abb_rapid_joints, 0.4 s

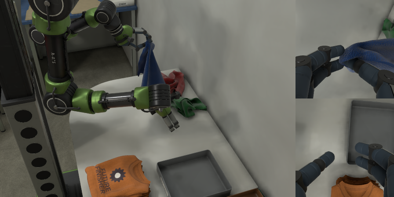R joints 25 -13 116 42 -105 58, 419 -274 253, 38 0 -93, 16 -99 7, 30, tips 0 -24 146, 12 23 146, -12 23 146. L joints -36 -19 140 -9 -96 39, 437 77 418, 91 0 -42, -42 -17 -89, 0, tips 0 6 142, 12 -9 145, -12 -8 144. Torso joints 837. Base. Camera 61 -1103 1152, 23 72 -65, 95 -30 0
T_ROB_R: MoveAbsJ [24.7,-13.5,116.2,42.4,-104.8,58.0], vmax, fine, tool0;
T_ROB_R: g_MoveTo 30.3;
T_ROB_R: Set_thumb [0.0,-24.1,145.7];
T_ROB_R: Set_index [11.5,23.5,146.4];
T_ROB_R: Set_middle [-11.5,23.1,146.4];
T_ROB_L: MoveAbsJ [-35.6,-19.4,140.1,-9.1,-95.8,38.7], vmax, fine, tool0;
T_ROB_L: g_MoveTo 0.0;
T_ROB_L: Set_thumb [0.0,5.5,141.9];
T_ROB_L: Set_index [11.5,-9.0,144.8];
T_ROB_L: Set_middle [-11.5,-7.5,144.1];
Set_torso [837.4];
Set_base [0.0,0.0,0.0];

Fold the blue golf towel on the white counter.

T_ROB_R: g_MoveTo 30.5;
T_ROB_R: Set_thumb [0.0,-24.8,145.8];
T_ROB_R: Set_index [11.5,23.9,146.5];
T_ROB_R: Set_middle [-11.5,23.4,146.4];
T_ROB_L: Set_thumb [0.0,-16.9,128.1];
T_ROB_L: Set_index [11.5,10.8,134.8];
T_ROB_L: Set_middle [-11.5,10.3,135.1];
